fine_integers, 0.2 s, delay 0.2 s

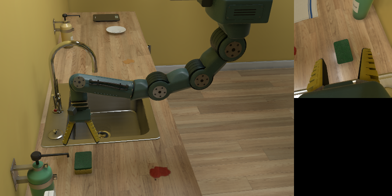R 550 67 1000, 0 52 -86, 100 0 0, 92. Base. Camera 458 1060 1822, -13 -84 -53, -99 14 2
54977,6692,99953,-19149,-19169,-5354,9190,0,0,0

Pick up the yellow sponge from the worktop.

54803,8990,94803,-19133,-19147,-5313,5183,0,0,0
